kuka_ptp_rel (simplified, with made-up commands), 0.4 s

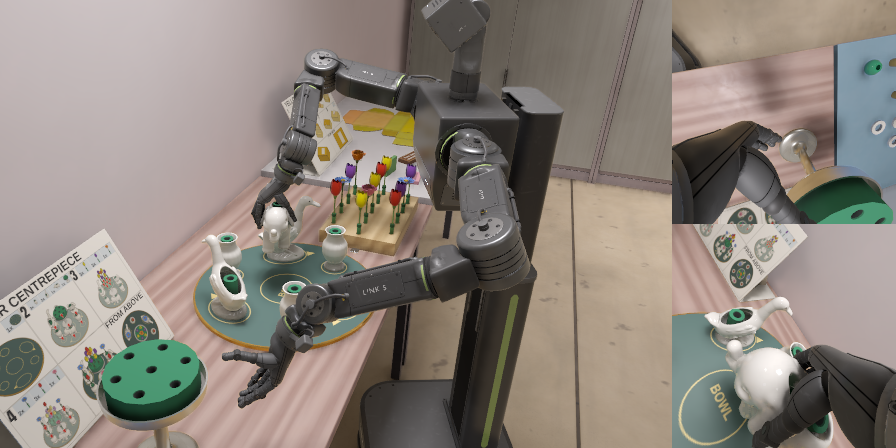R joints 103 26 -117 112 66 -66 96, 476 -46 150, -21 1 -98, 98 -3 -21, 75, tips 13 -6 104, 18 83 105, 3 80 106, -10 79 102, -23 74 92. L joints 89 86 -114 100 51 -31 -130, 530 512 140, 96 17 -21, 20 4 98, 81, tips 13 16 100, 17 -93 102, 3 -96 102, -10 -96 98, -23 -93 82. Torso joints 754. Base. Camera 423 1286 864, -7 -88 -48, -100 6 3

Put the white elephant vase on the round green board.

R: PTP_REL {A1 0.34, A2 -15.73, A3 -2.09, A4 2.89, A5 1.87, A6 -5.27, A7 24.86}
R: GRIP(59.4)
L: PTP_REL {A1 0.09, A2 0.02, A3 0.05, A4 0.11, A5 0.03, A6 -0.18, A7 -0.03}
